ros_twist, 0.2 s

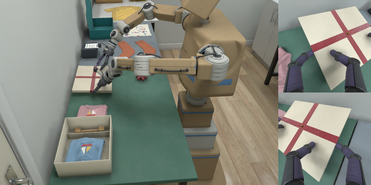R 600 -277 861, 50 46 -73, 47 -86 -22, 55, tips 0 -34 146, 0 37 147. L 591 -50 860, 55 -40 -74, -39 -90 20, 43, tips 0 23 144, 0 -37 147. Base. Camera 346 1116 1694, 0 -80 -60, -100 1 -1

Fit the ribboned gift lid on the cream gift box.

right_twist: {linear: {x: -0.041, y: 0.025, z: 0.058}, angular: {x: 0.00, y: 0.04, z: -0.06}}
right_gripper: {position: 0.041}
right_thumb: {thumb_x: 0.000, thumb_y: 0.000, thumb_z: 0.000}
right_index: {index_x: 0.000, index_y: -0.006, index_z: 0.000}
left_twist: {linear: {x: -0.026, y: 0.028, z: 0.059}, angular: {x: 0.00, y: 0.01, z: -0.05}}
left_gripper: {position: 0.019}
left_thumb: {thumb_x: 0.000, thumb_y: 0.019, thumb_z: 0.006}
left_index: {index_x: 0.000, index_y: -0.025, index_z: 0.008}
cmd_vel: {linear: {x: 0.000, y: 0.000}, angular: {z: 0.00}}
